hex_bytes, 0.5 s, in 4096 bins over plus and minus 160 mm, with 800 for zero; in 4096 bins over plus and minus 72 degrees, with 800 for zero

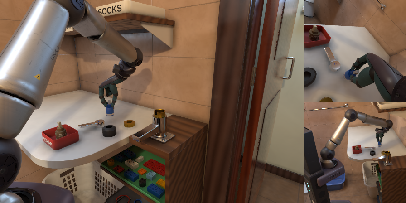R -195 244 773, -4 100 0, -96 -4 28, 14, tips 15 30 124, 24 58 125, 6 60 125, -10 43 56, -22 42 51. Base. Camera 327, 0 29 96, 100 1 0

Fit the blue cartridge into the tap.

8836CE77D7FE7DCB75FE68068147F37F67F37F88017F37F9800800800800800800800800800
